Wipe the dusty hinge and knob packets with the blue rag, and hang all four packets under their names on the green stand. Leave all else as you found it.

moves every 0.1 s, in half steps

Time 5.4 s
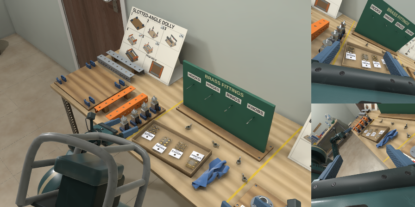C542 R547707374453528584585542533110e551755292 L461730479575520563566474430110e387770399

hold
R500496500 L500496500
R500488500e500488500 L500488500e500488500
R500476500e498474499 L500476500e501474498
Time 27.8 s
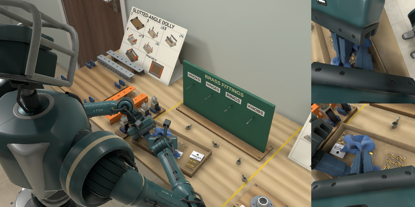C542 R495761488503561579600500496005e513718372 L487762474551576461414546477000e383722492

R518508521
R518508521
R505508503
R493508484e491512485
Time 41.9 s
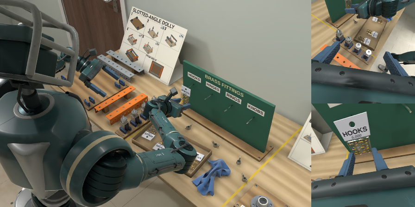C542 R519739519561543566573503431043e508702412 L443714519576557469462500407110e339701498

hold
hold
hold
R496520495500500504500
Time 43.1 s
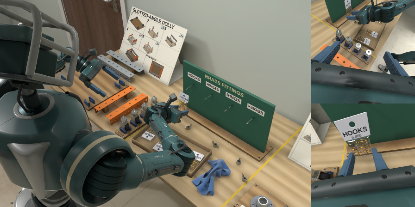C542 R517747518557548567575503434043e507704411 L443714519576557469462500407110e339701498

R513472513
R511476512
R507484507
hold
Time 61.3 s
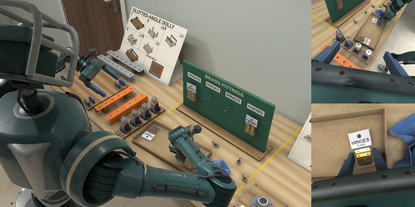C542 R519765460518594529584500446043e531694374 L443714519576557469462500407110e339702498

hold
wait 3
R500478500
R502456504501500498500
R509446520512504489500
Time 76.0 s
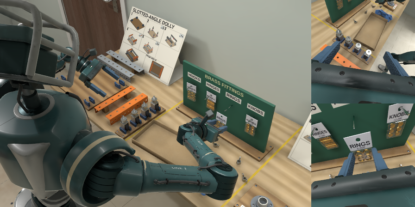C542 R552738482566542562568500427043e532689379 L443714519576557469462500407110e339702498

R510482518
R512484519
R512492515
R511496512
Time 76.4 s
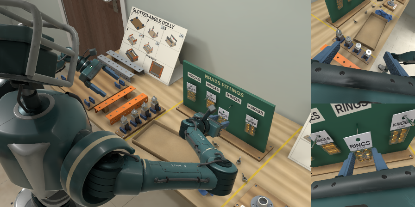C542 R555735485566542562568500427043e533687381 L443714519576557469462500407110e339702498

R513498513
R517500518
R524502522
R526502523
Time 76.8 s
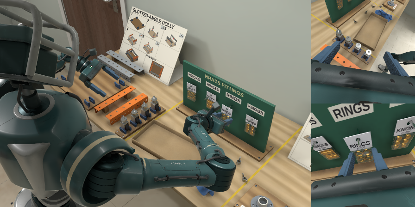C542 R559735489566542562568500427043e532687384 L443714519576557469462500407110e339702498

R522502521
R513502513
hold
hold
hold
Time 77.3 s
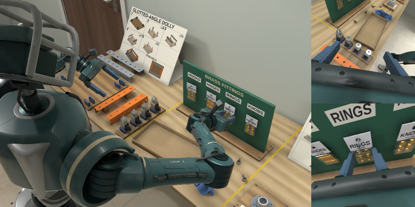C542 R561735492566542562568500427043e531687387 L443714519576557469462500407110e339702498

hold
hold
hold
R498500499
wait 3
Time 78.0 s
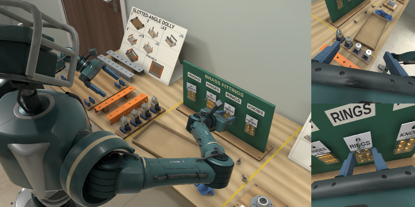C542 R561735491566542562568500427043e531687387 L443714519576557469462500407110e339702498

R500500500500500500518
hold
hold
hold
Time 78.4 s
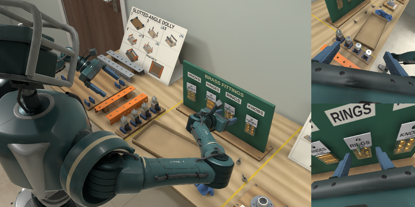C542 R561735491566542562568500427061e531687387 L443714519576557469462500407110e339702498

R492500490
R475500475
R455498458
R436492444499496502500e512492454
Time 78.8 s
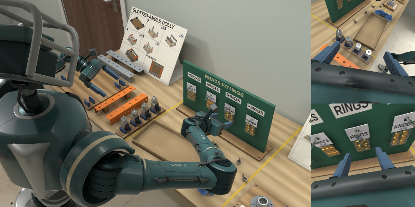C542 R554735485566543562568500427061e532688382 L443714519576557469462500407110e339702498

R426484433495494504506
R423474431491490506500
R429472439491488506518
R445474452494490506500
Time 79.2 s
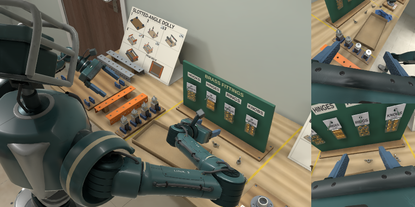C542 R538730471559548564574499432080e535684370 L443714519576557469462500407110e339702498

R458482465494492506521
R466486472495494504500
R469486474498494503519
R473488476498496503500
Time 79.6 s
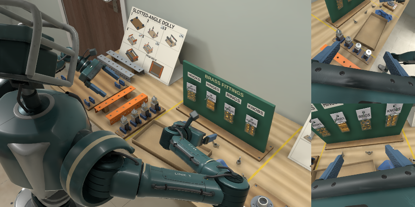C542 R531727464555552566577500436109e536681364 L443714519576557469462500407110e339702498

R480490483496496502500
hold
R498500499500500500500
R500502500
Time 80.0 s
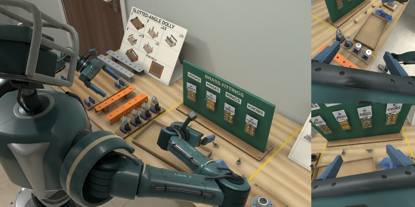C542 R529726463554553566578500437110e536681363 L443714519576557469462500407110e339702498

hold
hold
hold
hold
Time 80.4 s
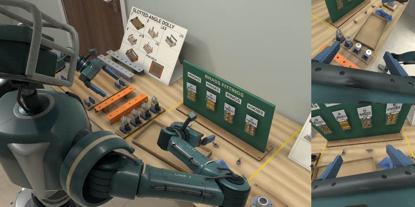C542 R529726463554553566578500437110e536681363 L443714519576557469462500407110e339701498

hold
hold
hold
hold
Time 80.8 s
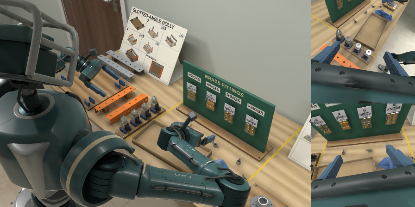C542 R529726463554553566577500437110e536681363 L443714519576557469462500407110e339701498

hold
hold
hold
hold
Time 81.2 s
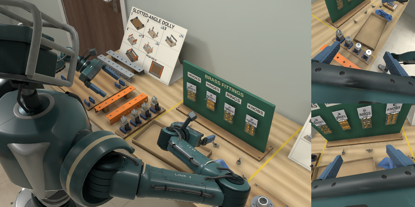C542 R529726463554553566578500437110e536681363 L443714519576557469462500407110e339701498

done
